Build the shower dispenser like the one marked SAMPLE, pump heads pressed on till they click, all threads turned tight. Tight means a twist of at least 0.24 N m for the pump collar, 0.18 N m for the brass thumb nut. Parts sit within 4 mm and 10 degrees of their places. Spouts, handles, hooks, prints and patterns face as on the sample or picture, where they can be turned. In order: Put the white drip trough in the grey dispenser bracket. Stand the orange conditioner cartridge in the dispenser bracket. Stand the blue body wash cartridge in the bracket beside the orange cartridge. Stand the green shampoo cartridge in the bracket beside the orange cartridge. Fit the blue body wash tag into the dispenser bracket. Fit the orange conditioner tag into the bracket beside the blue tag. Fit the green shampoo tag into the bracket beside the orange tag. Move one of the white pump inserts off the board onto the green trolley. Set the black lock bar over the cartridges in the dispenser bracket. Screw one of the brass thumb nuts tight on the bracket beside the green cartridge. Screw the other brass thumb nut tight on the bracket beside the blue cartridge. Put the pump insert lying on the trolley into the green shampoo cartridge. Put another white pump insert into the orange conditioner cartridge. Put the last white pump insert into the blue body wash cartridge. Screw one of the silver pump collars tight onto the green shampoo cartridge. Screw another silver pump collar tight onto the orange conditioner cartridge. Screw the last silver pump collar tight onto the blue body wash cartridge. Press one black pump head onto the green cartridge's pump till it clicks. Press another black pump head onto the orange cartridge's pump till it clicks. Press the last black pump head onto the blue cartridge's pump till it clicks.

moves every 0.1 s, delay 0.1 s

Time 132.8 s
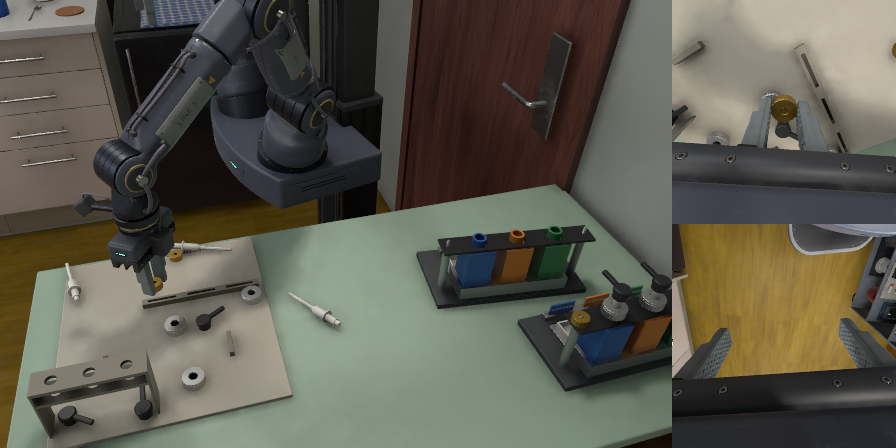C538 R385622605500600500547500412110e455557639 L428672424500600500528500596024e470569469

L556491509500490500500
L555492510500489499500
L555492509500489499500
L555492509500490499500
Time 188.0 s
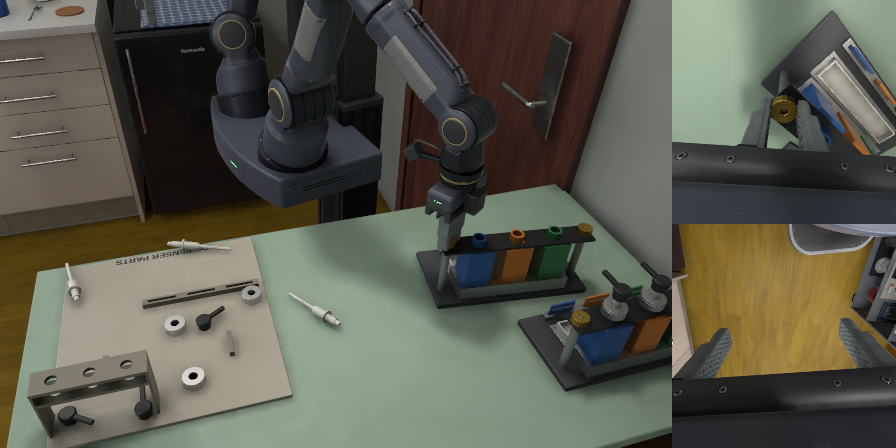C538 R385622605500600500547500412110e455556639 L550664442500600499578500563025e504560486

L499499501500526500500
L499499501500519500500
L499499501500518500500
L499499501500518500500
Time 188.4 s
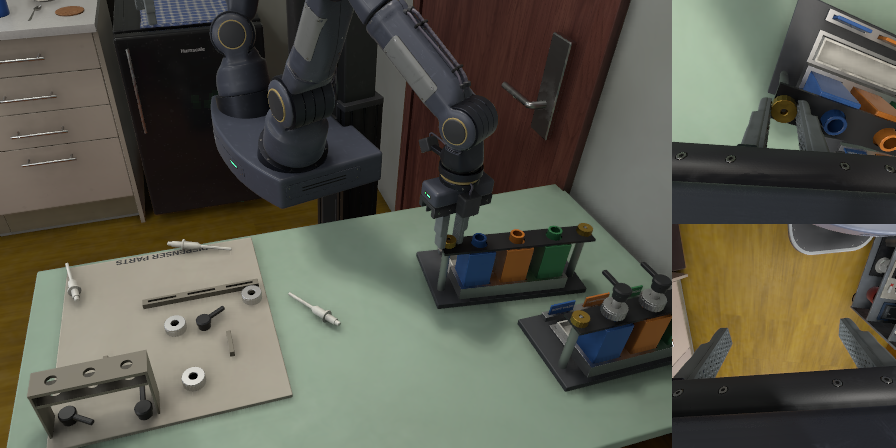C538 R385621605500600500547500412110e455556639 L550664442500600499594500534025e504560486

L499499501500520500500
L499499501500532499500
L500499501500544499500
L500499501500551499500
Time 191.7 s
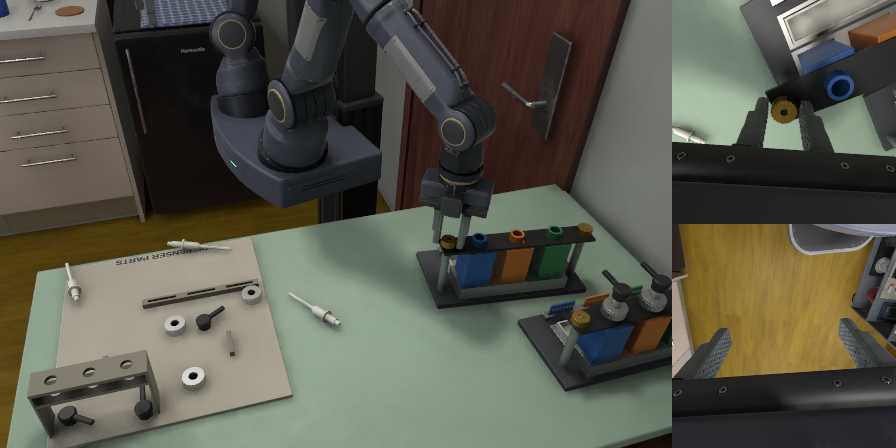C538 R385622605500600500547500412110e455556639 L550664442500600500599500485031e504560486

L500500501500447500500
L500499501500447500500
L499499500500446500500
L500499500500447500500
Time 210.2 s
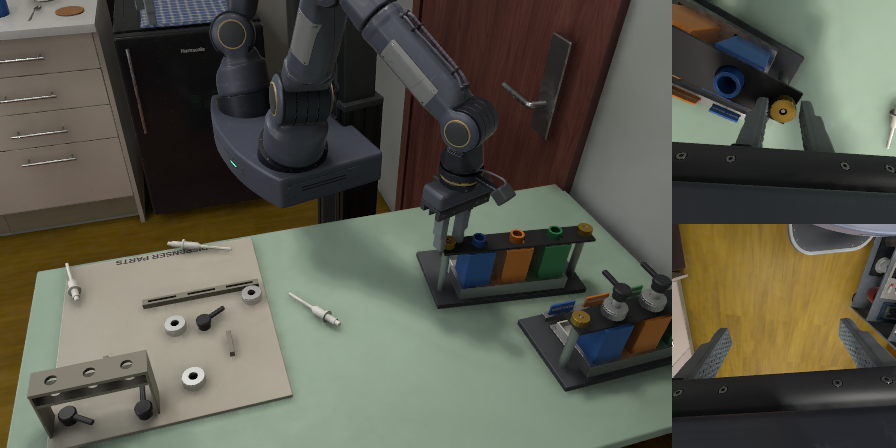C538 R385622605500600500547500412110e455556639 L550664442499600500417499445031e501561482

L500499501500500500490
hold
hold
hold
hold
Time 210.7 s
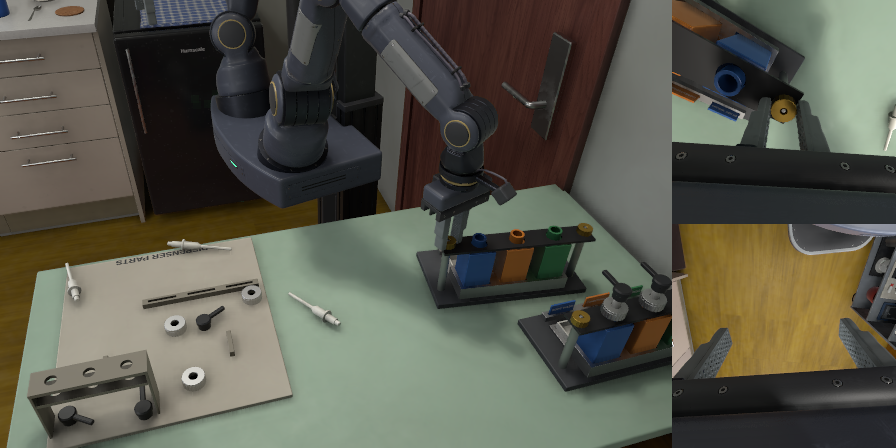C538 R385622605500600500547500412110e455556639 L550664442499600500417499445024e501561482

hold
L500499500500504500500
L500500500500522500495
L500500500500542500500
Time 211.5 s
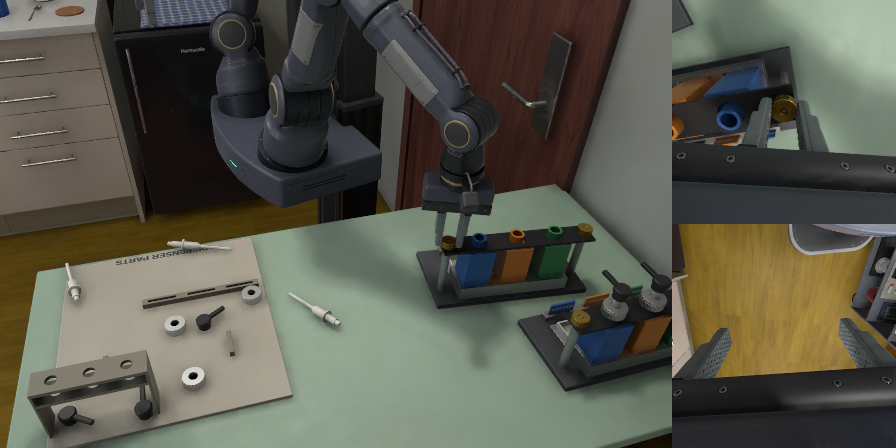C538 R385622605500600500547500412110e455556639 L550664442499600501405499530024e502561483

L499500500500554500500e505499505
L499500500500555500500
L499500500500554501500
L499500501500555501500
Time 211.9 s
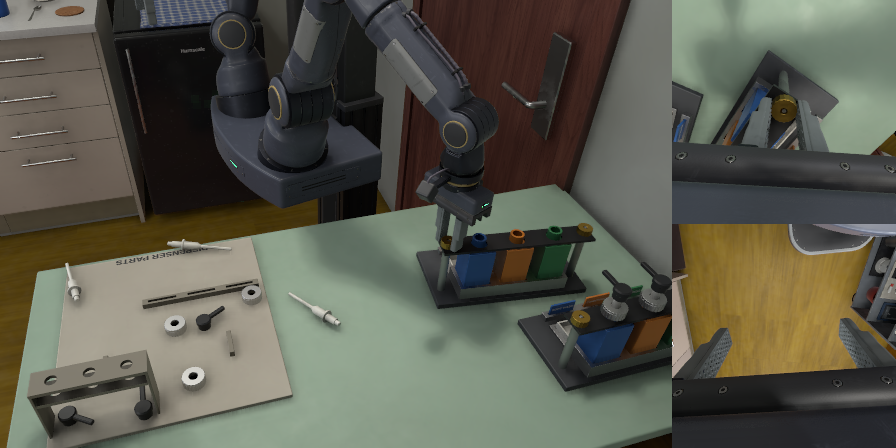C538 R385622605500600500547500412110e455556639 L551664442500600501453499588024e503561484

L499500501500556501500
L499500501500555501500
L499500501500555501500
L499500501500554501500
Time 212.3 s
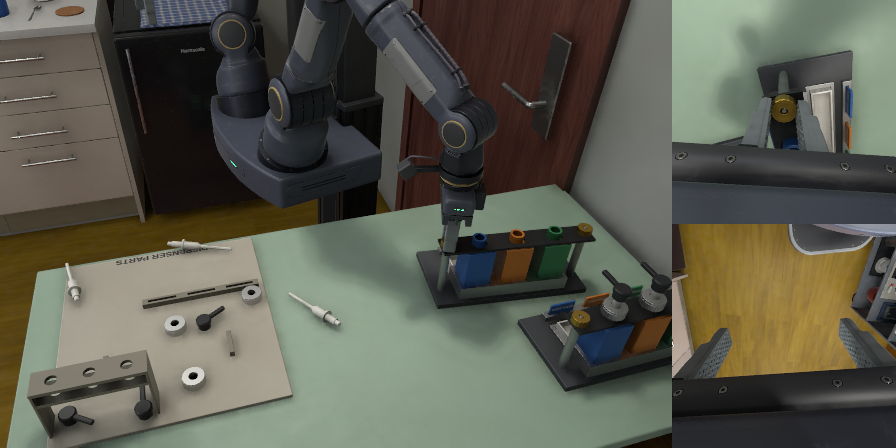C538 R385622605500600500547500412110e455556639 L551664442500600501522499598024e503560485

L499500501500554500500
L499500501500554500500
L499500501500555500500
L499500501500554500500
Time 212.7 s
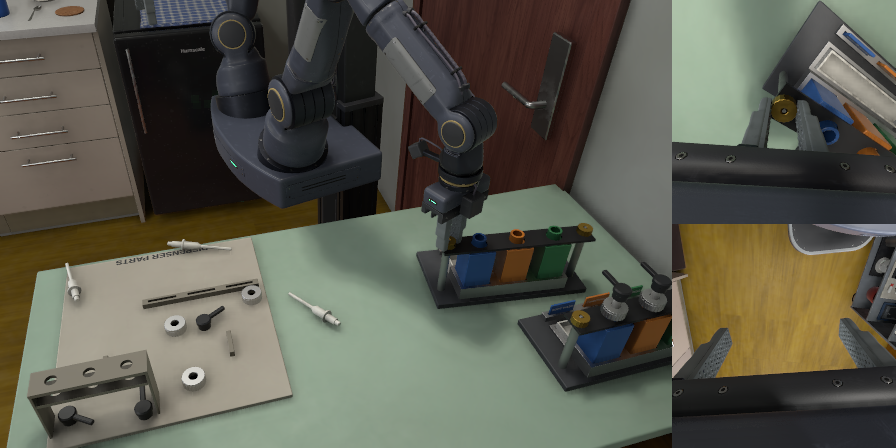C538 R385622605500600500547500412110e455556639 L550664442501600500584499554024e504560485

L499500501500555500500
L499500501500554500500
L499500501500553500500
L500500501501553500500
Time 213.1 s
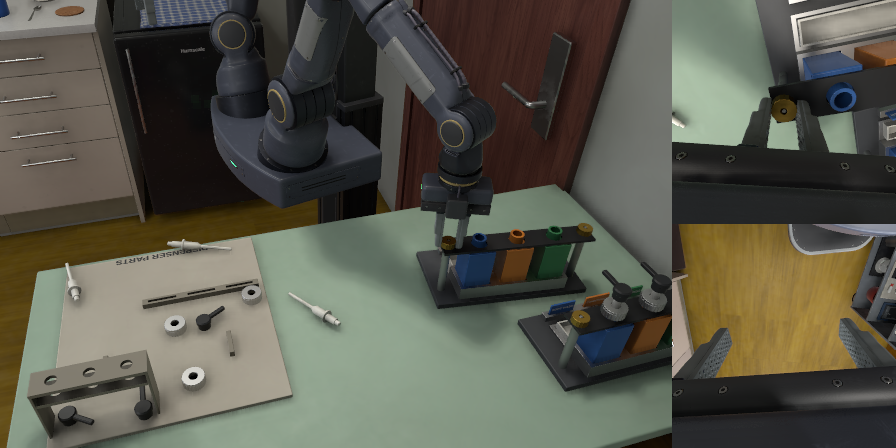C538 R385622605500600500547500412110e455556639 L550665442501600500595499470024e504560486

L500500501501555500500
L500500501500555500500
L500500501500555500500
L500500501500555500500e505500503
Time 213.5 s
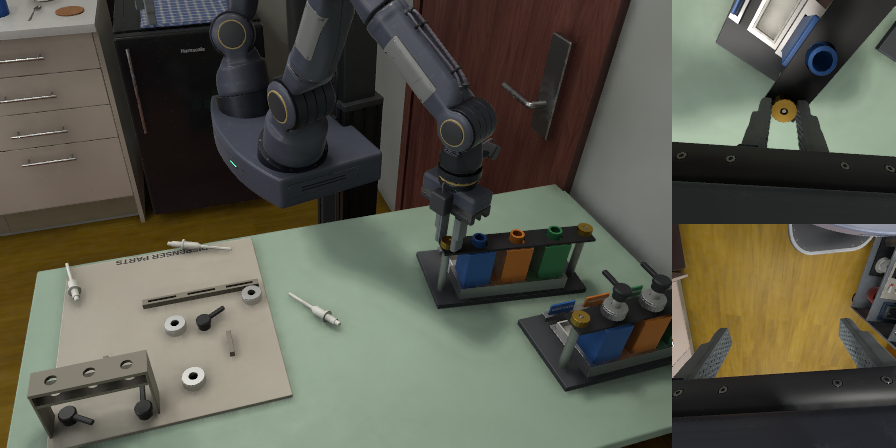C538 R385622605500600500547500412110e455556639 L550665442500600499546499411024e505560487

L500500501500555500500
L500500501500556500500
L500500501500554500500
L500500500500550500500
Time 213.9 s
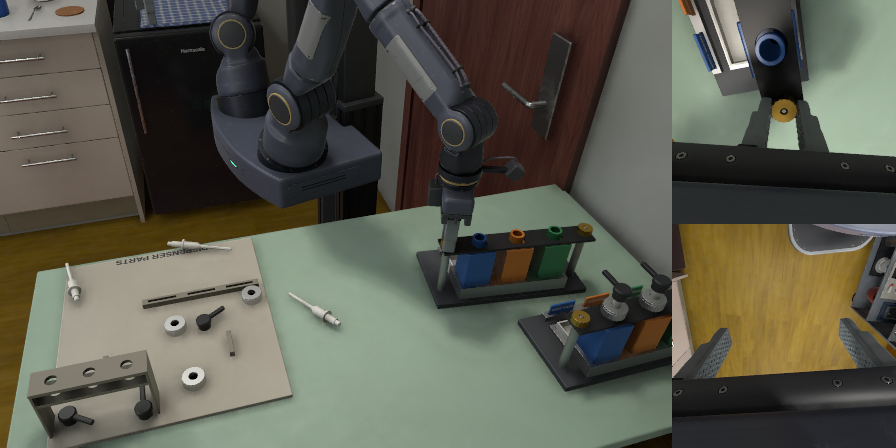C538 R385622605500600500547500412110e455556639 L550665442500600499469499405024e506560488

L500500500501533500500
hold
L500500500500502500500
hold
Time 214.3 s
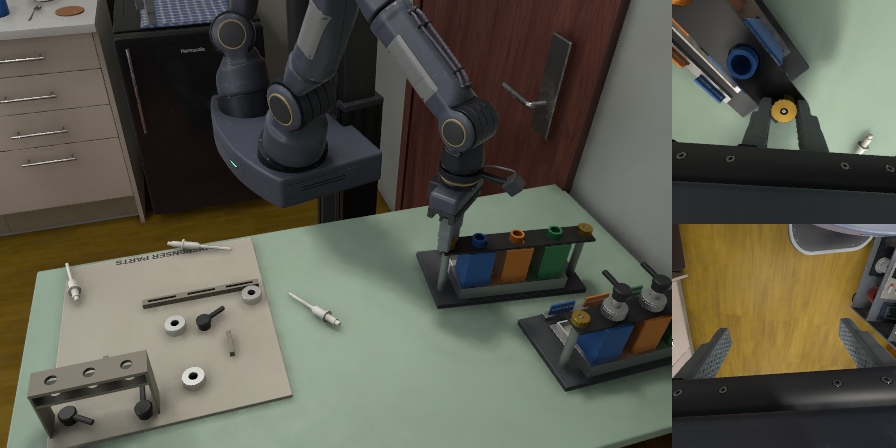C538 R385622605500600500547500412110e455556639 L550665442499600500443499418024e507560488

hold
L500500500500500500510
L500500500500500500507
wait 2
L500500501500497500500
L499499501500479500500
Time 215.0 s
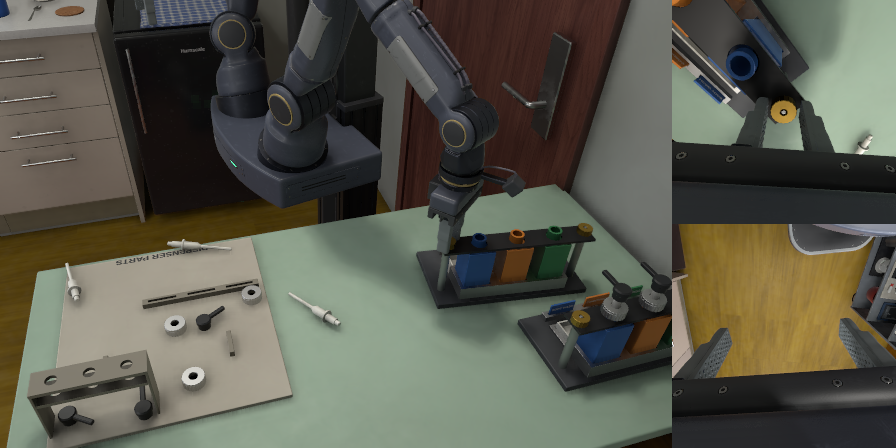C538 R385622605500600500547500412110e455556639 L550665442499600500444499417031e507560488

L499499501500459500500
L500499501500450500500
L500500500500447500500
L500500500500448500500
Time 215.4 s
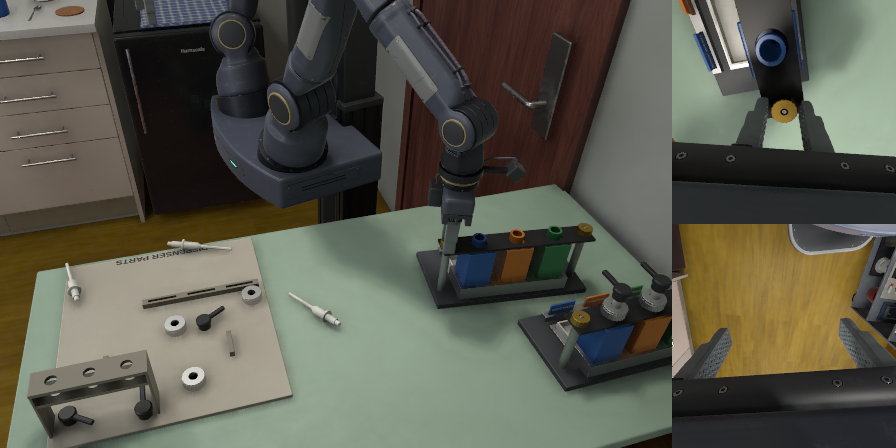C538 R385622605500600500547500412110e455556639 L550665442500600499507499400031e506560487

L500499501500447500500
L500499501500447500500
L499499501500447500500
L499500501501447500500
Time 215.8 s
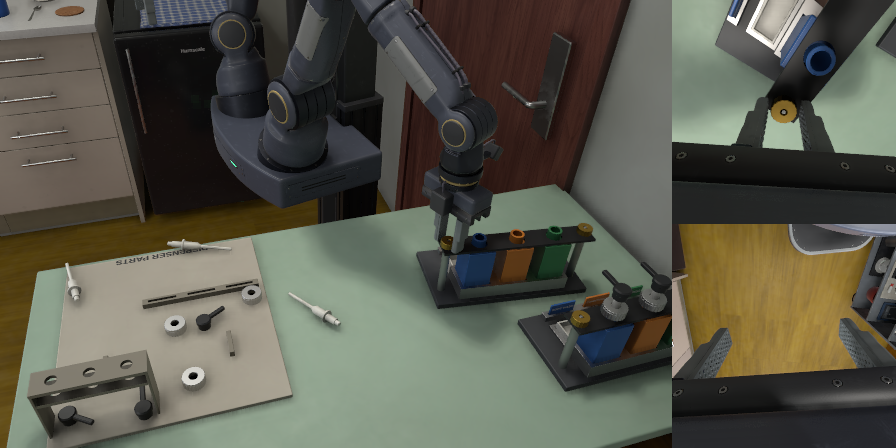C538 R385622605500600500547500412110e455556639 L550665442500600499567499426031e505560486

L500500500501447500500e501501500
L500500500500446500500
L500499501500447500500
L499499501500447500500
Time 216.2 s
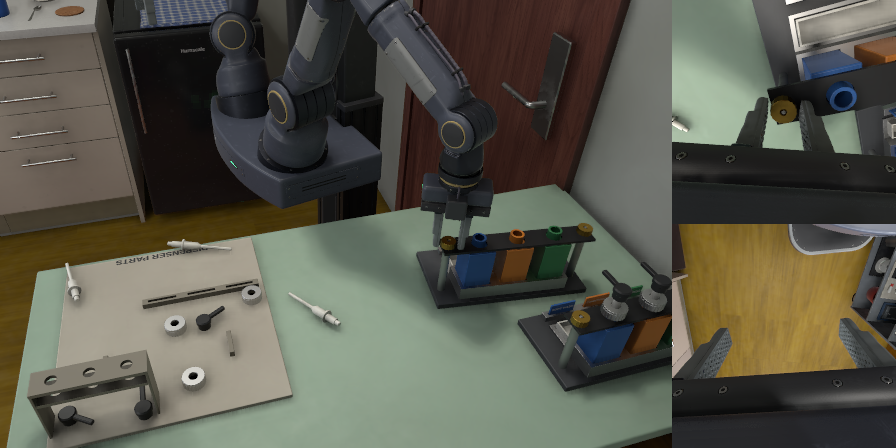C538 R385622605500600500547500412110e455557639 L550665442500600500600500503031e505560486

L500499501500447500500
L500499501500447500500
L500499500500447500500
L499500500500447500500
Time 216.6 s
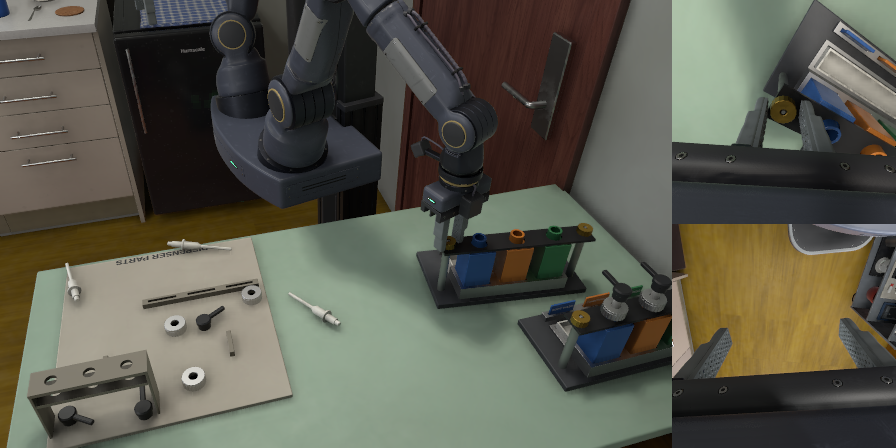C538 R385622605500600500547500412110e455557639 L550665442500600501570500572031e504560485

L499500500500448500500
L500499501500447500500
L500499501500447500500
L500500501500448500500
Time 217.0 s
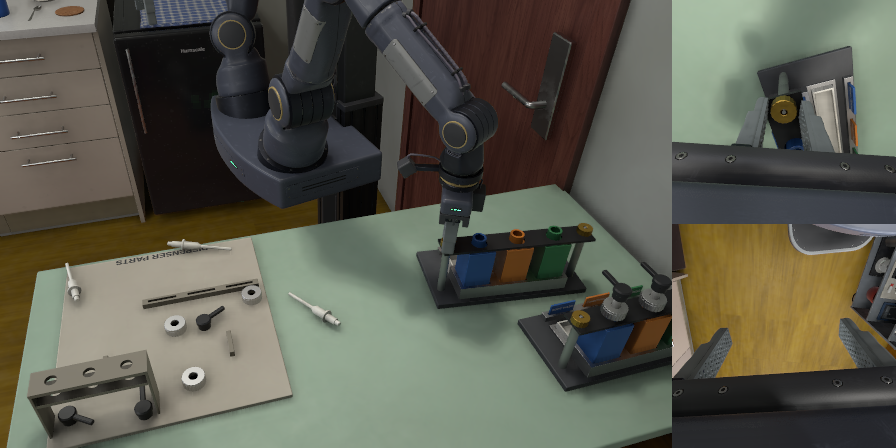C538 R385622605500600500547500412110e455557639 L550665442500600501510499599031e503561484

L500500500500451500500
L499499500500469500500
L499499501500488500500
hold
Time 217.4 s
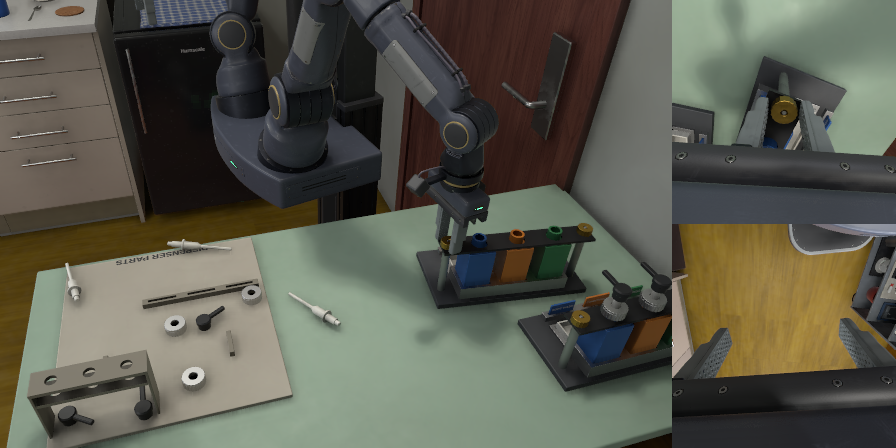C538 R385622605500600500547500412110e455557639 L550665442499600501456499590031e502561483

L500499501500500499490
hold
hold
hold
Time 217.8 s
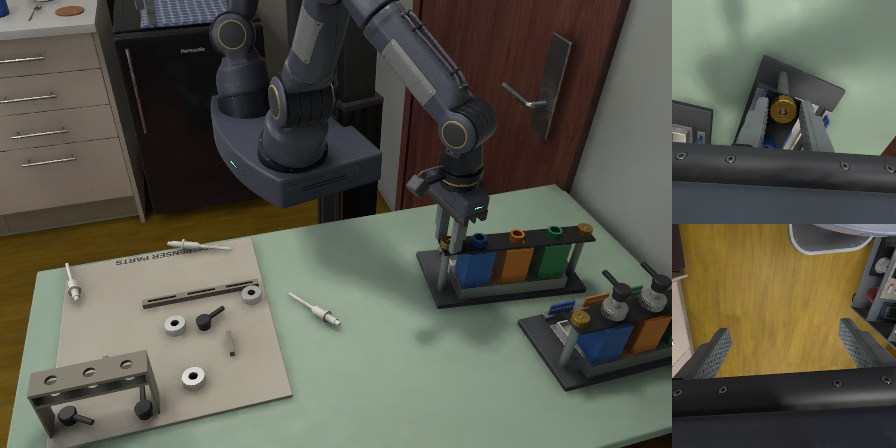C538 R385622605500600500547500412110e455557639 L550665442500600501455499589031e502561484

L500500500
hold
L500500501500504501500
L500500501500523501495e504499502
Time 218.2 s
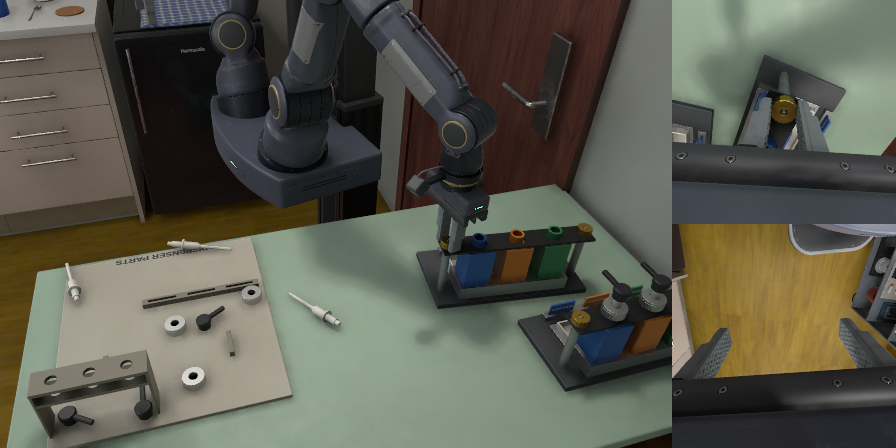C538 R385622605500600500547500412110e455557639 L550665442500600501457499590024e502561484

L500500501500544500500
L500500501500556500500
L500500501500558500500
L500500501500556500500
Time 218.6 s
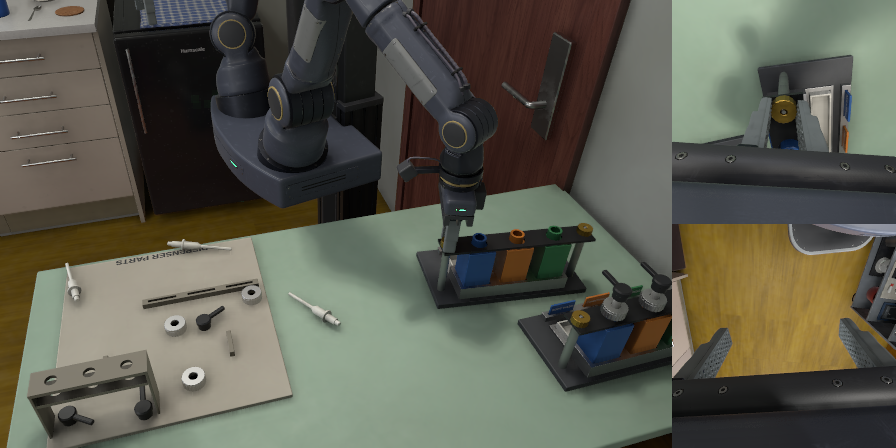C538 R385622605500600500547500412110e455556639 L550665442500600501526500597024e504560485

L500500501500558500500
L500500501500557500500
L500500500500555500500
L500500500500542500500
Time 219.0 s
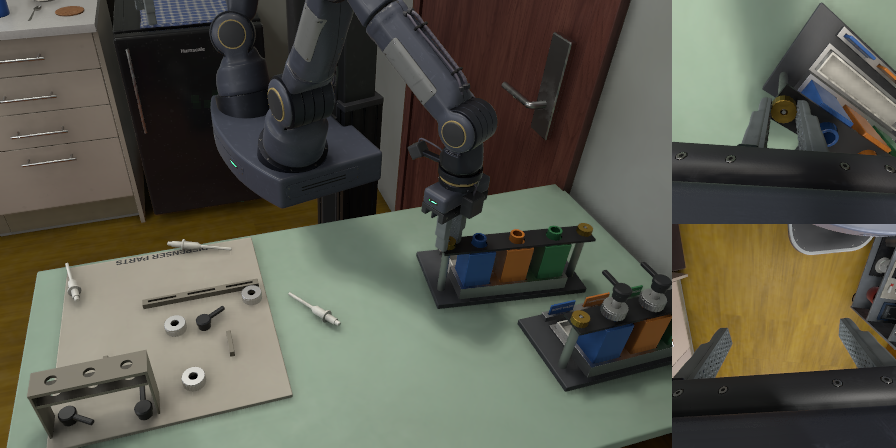C538 R385622605500600500547500412110e455556639 L550665442500600500583500556024e504560485

L500500500500528500500
L500500500500521500500
L500500500500519500500
L500500500500519500500
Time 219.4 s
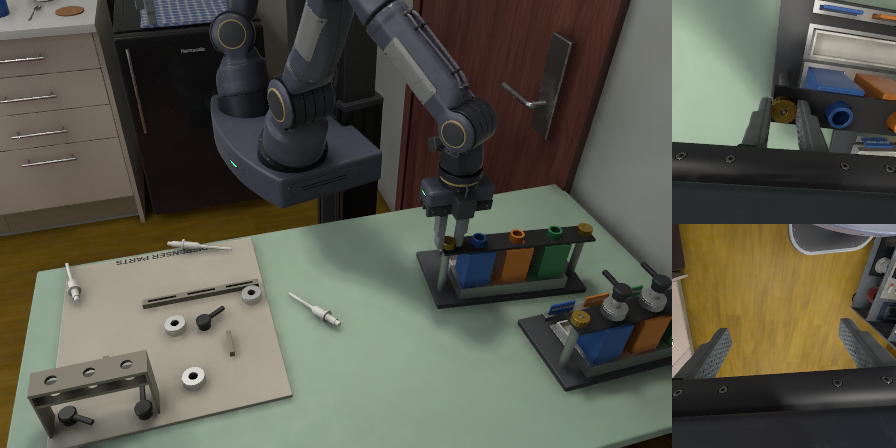C538 R385622605500600500547500412110e455556639 L550665442500600500599500517024e504560485

L500500500500521500500
L500500500500534500500
L500500500500548500500
L499500500500556500500
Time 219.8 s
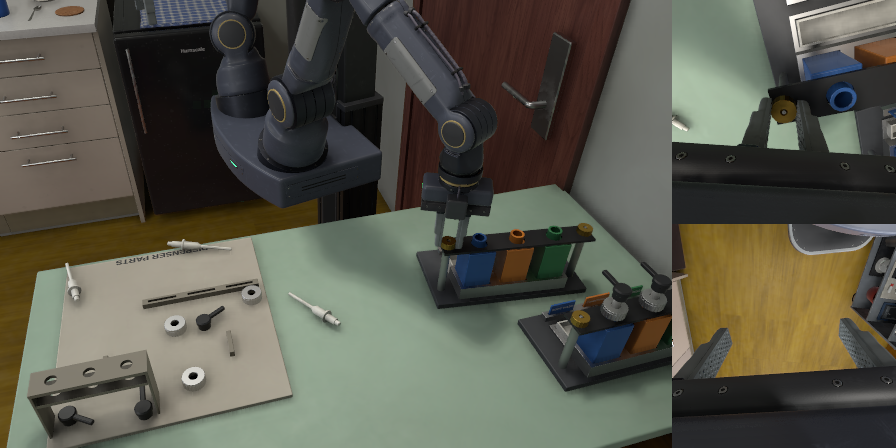C538 R385622605500600500547500412110e455556639 L550665442500600500594500466024e505560486

L499500500500557500500
L499500500500557500500e504500504
L499500500500554500500
L499500500500545500500
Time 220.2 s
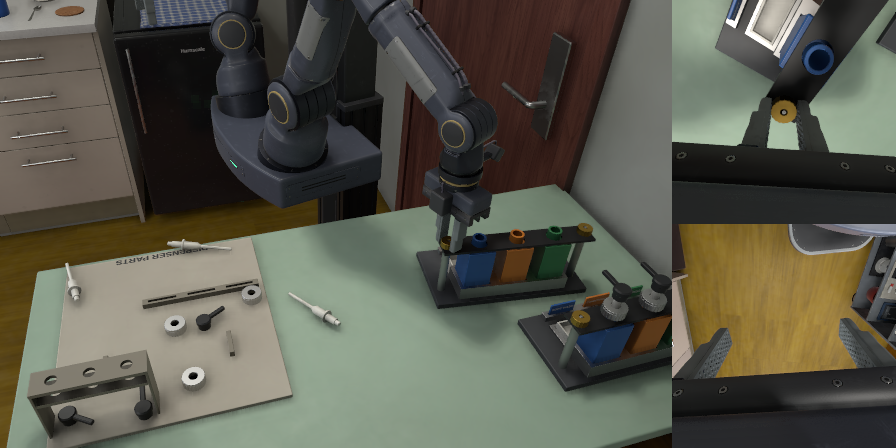C538 R385622605500600500547500412110e455556639 L550665442500600500540500408024e506560487

L499500500500534500500
L499500500500527500500
L499500500500526501500
L499500500500525501500
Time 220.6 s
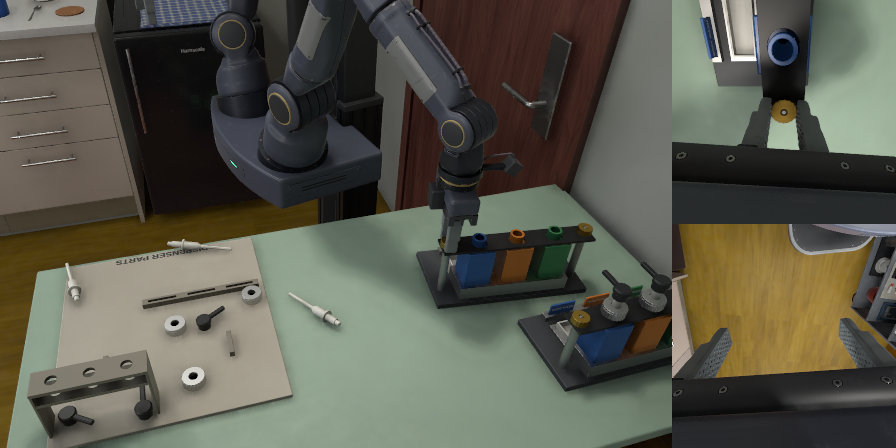C538 R385622605500600500547500412110e455556639 L550665442500600500497500400024e506560487

L500499500500498500500
hold
hold
hold
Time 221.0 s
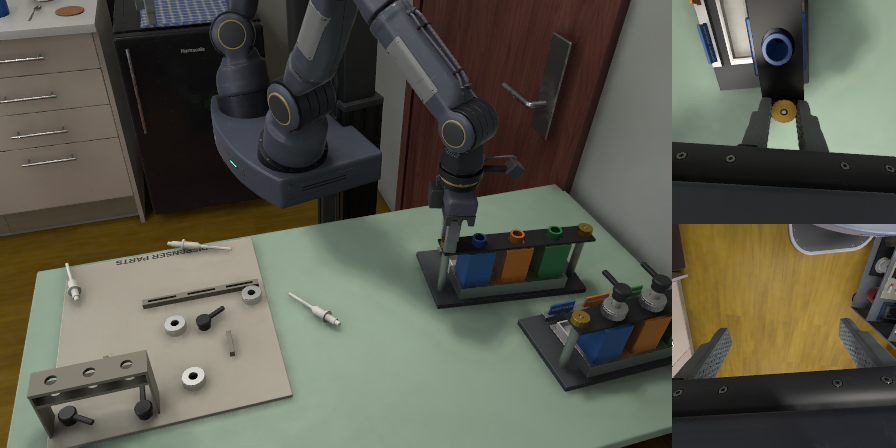C538 R385622605500600500547500412110e455556639 L550665442500600500498500400024e506560487

hold
L500499500500499500490
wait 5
L500499500500500499500
L500499500500505499500
L500499500500511500500
L500499500500510500500
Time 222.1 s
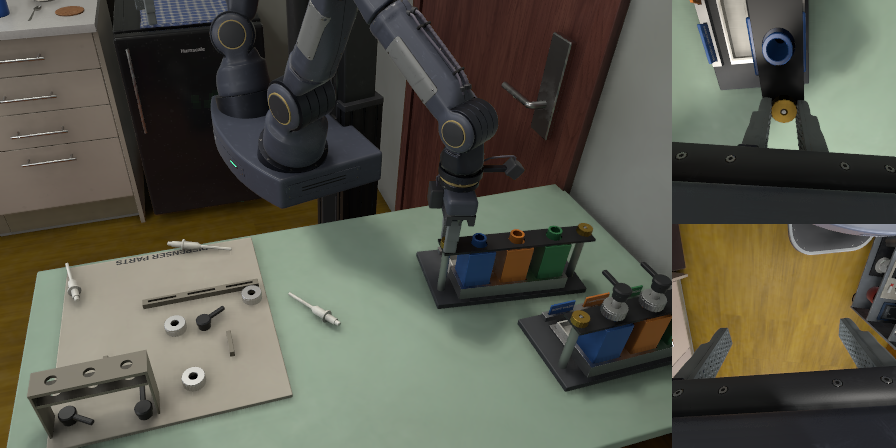C538 R385622605500600500547500412110e455556639 L550665442500600500495500400024e506560487

hold
hold
hold
hold
L500499500499501500512
